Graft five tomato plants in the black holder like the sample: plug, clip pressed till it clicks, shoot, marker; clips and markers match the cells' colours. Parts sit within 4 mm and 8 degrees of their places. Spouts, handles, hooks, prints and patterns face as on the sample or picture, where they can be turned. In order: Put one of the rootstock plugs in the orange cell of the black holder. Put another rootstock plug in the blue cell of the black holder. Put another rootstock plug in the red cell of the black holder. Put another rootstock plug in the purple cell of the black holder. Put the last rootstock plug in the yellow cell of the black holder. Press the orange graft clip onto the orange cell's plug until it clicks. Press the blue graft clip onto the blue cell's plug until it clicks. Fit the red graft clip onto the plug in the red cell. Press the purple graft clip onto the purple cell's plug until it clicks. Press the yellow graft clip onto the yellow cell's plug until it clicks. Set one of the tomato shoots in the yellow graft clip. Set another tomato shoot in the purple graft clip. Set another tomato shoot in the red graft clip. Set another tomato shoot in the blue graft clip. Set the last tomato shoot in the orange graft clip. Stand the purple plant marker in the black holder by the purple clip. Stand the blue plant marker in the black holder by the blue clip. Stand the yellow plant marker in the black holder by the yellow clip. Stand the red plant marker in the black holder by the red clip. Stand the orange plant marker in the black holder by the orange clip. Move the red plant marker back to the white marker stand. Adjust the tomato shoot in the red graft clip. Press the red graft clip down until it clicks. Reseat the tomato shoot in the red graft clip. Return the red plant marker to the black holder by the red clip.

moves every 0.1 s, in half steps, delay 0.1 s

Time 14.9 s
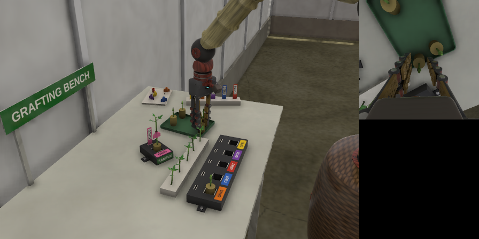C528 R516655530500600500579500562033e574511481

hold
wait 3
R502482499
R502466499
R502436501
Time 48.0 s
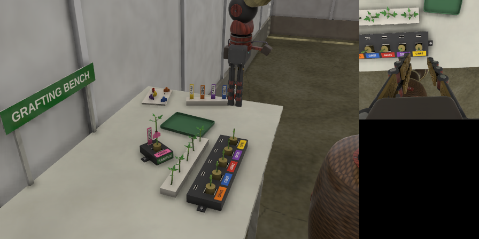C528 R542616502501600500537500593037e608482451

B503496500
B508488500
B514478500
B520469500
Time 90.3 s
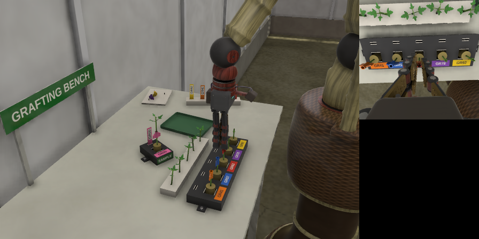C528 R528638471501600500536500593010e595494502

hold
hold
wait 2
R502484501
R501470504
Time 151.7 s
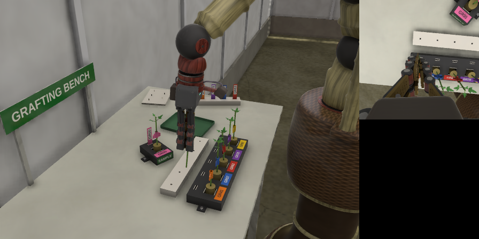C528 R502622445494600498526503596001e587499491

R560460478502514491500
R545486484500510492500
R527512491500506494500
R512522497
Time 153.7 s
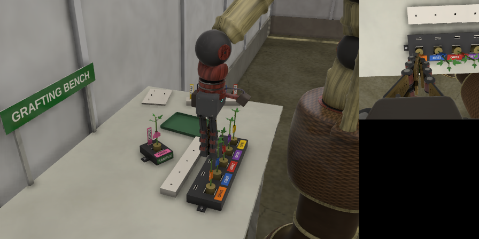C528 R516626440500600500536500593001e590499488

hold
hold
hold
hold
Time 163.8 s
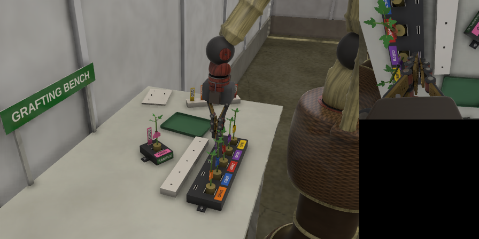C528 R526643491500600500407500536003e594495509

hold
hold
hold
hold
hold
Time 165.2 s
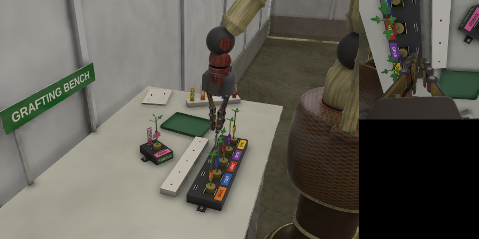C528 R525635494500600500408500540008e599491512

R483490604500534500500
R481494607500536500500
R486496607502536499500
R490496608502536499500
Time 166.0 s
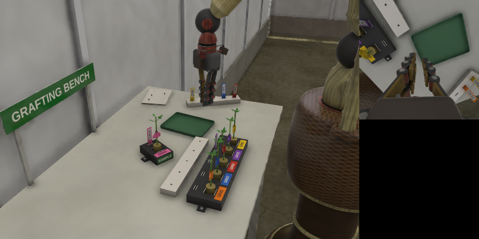C528 R520632536500600499438501578014e597491528

R529498606502538499500
R538498604502538501500
R547498599502536499500
R553496597502536499500
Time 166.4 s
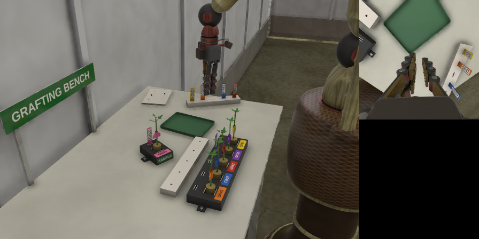C528 R524632558500600499461501592014e599491537

R557496595502536499500
R559498594504536499500
R557502588504534499500
R553506581502530499500
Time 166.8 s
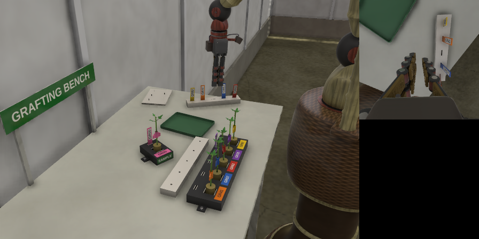C528 R535631578500600499486501599014e604490543

R543518567502524499500
R533530551502518499500
R517534526502510499500
R509530510
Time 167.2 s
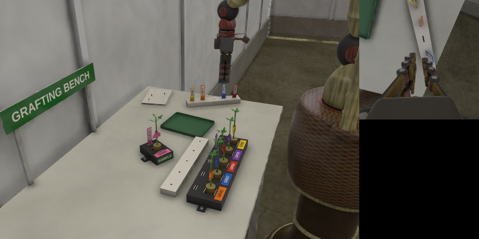C528 R543635592499600499504501600014e605492550

R504516499502502499500
hold
hold
hold
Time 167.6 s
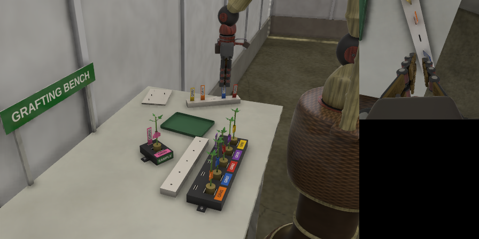C528 R544640594500600500506500600014e603493552

R503490503500514500500
R503482505500530500500
R505480509500550500500
R505486509500564500500
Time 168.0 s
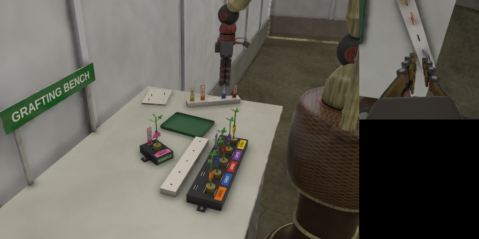C528 R544638594500600500516500599014e604493551

R505490511500570500500
R505492511500572500500
R505494511498572501500
R505494511498572501500
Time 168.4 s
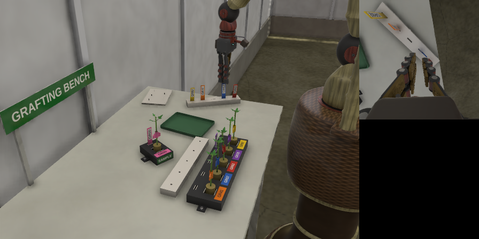C528 R545636596500600500560500580014e605492552

R506498513500570500500
R505502511500566500500
R504512507500544500500
R503520503500520500500
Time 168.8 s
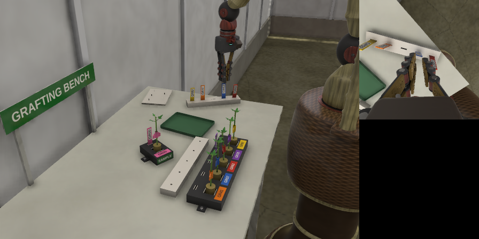C528 R545636598500600500588500547014e605493553

R502516499500506500500
R502504499
hold
hold
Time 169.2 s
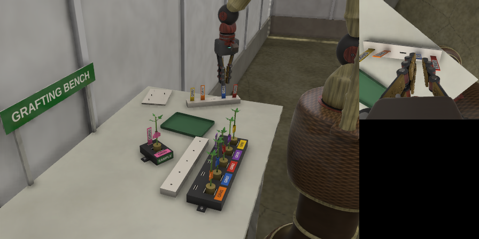C528 R545640599500600500595500533014e603494554

hold
R508496500500510500500
R512496499500518500500
R510504497500516500500
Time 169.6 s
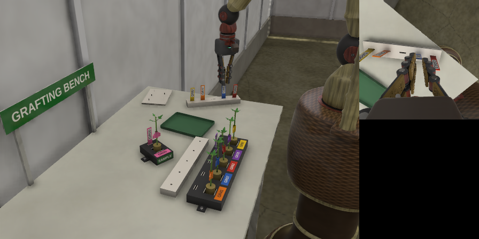C528 R545640599500600500595500532014e603494554

R506514498
R504520499500502500500
R506524498499500498486
R506526498499500498500
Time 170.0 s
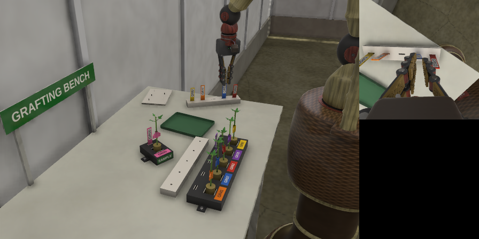C528 R546640599499600500597501524015e603494554

hold
hold
hold
hold
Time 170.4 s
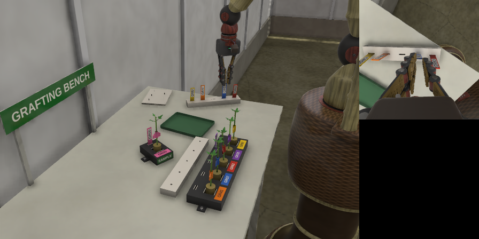C528 R546640599499600501597501524015e603494554

hold
hold
hold
hold
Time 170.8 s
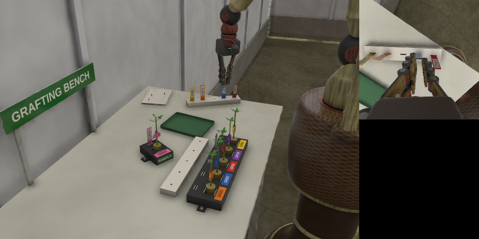C528 R545640599498600501597502524009e603494554

hold
hold
R508508492
R508494492
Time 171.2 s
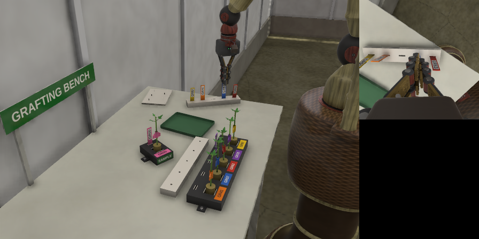C528 R546640600499600501597500524000e603495555

R507480494498492499500
R503468497498482501510
R502470499500462500514
R502486499500442500500
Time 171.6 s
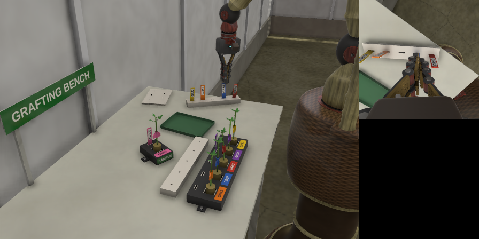C528 R546637599500600500596500529000e605493553

R499496498500432500500
R499500498500432500500
R499500498500432500500
R501500498500432500500
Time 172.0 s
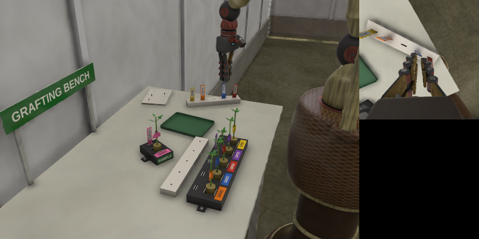C528 R546636598500600500574500567013e605492552

R500498500500432500500
R500500500500432500500
R499500498501432502500
R499500498501432502500
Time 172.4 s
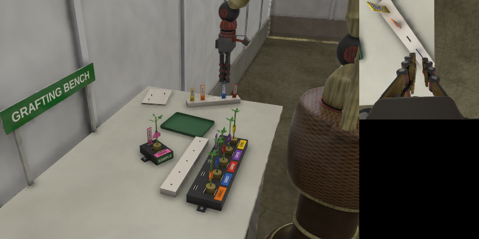C528 R545636598500600500534500594014e605493553

R501498498500436500500
R502498499500444500500
R500498500500466500500
hold
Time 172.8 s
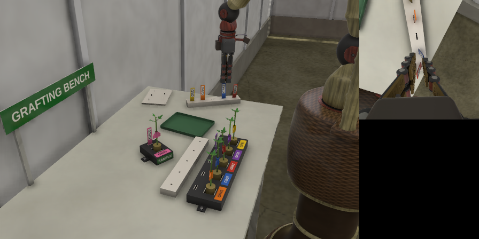C528 R545637597500600500489500599014e604493553

R502498501500498500500
R504498501
hold
R502498501498500501500
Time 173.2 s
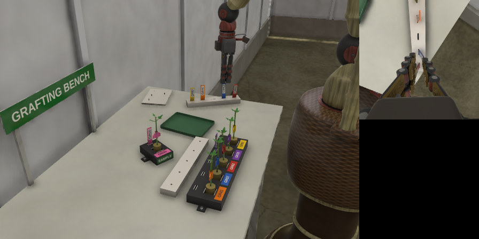C528 R545637598500600500483500599014e604493553

R500500508489500499500
R498506517481500497500
R499514519479500497500
R501522512483500498500
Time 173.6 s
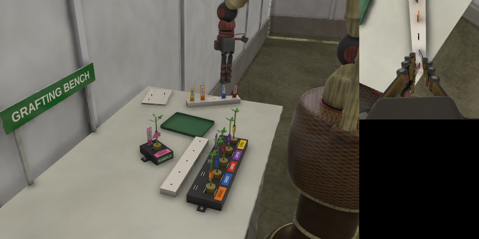C528 R544638599501600493483507598014e602495557

R503522503
R503518497498500501500
R503510495500500500500
R503502497
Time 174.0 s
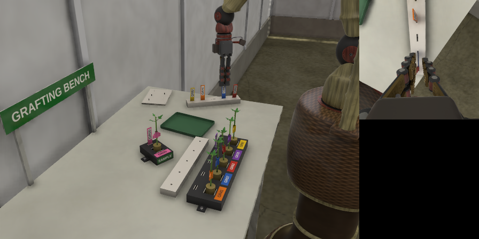C528 R544642601502599485483515597014e599499562

hold
R502496501500500500486
hold
hold
hold
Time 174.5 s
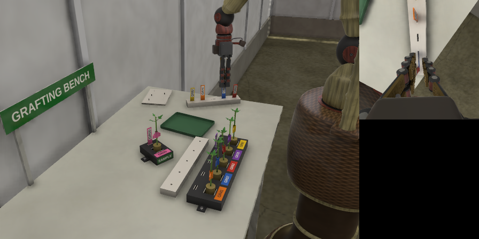C528 R544643601503599485483515597014e598499562

hold
hold
hold
hold
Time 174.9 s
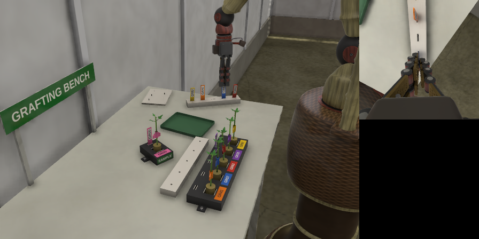C528 R544643600503599485483515597002e598499562

hold
hold
hold
hold
R503484503
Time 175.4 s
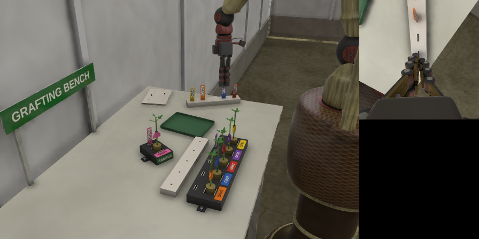C528 R544643600503599485483515597001e598499562

R501468504
R498450501
R495444489500496500500
R483450459501490502500
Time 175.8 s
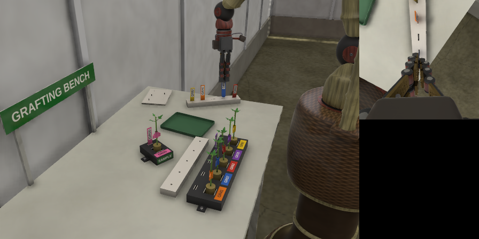C528 R544637601503599485483515597001e600497561

R472466427502484501500
R464482404502480499500
R460490397502478499500
R459494395502478501500
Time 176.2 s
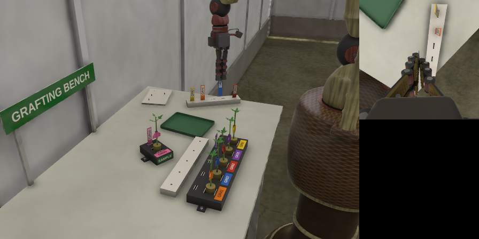C528 R537631585504599488471513595001e601493552

R461496394501478502500
R463496394501478502500
R463494394501476504500
R464494392501476504500
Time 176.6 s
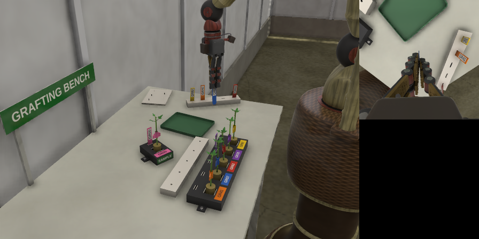C528 R529630563506599491456510589001e599491542

R466494391501478502500
R471496392501478502500
R473496391501478502500
R477494390499476504500
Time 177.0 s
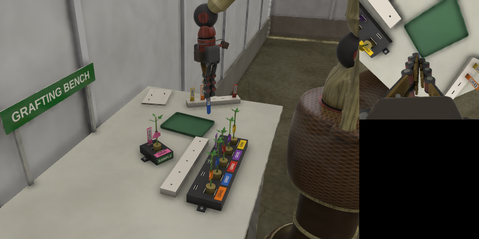C528 R522630541506600494442508581001e597491532

R478494388499476504500
R480494387499478504500
R484494386501478502500
R486494388501476502500
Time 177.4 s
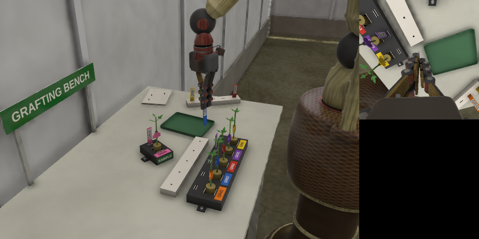C528 R517629517504600496429505571001e595491523

R490496387501476504500
R493496388499476504500
R496494387499478502500
R496494387499478502500
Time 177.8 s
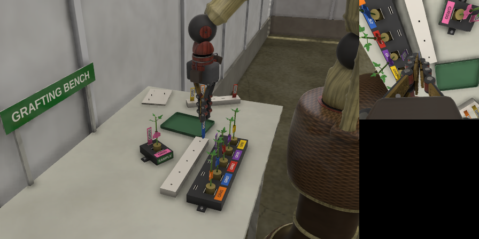C528 R515629494503600499418503558001e593492513

R496494387499478504500
R497496391501478504500
R497500397501478502500
R497516414499482502500
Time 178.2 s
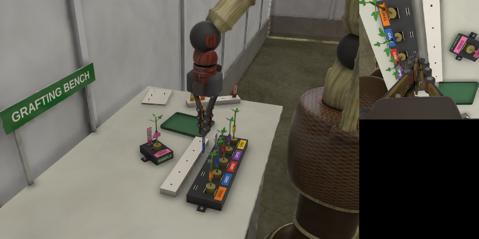C528 R514628474501600500411501546001e592494503

R497528436499488502500
R499534465499494502500
R503530489498496501500
R502518501
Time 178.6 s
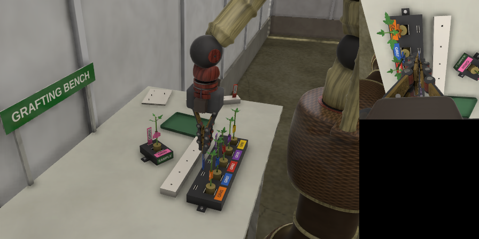C528 R514635459500600501407500537001e588499496

hold
hold
hold
R501510498
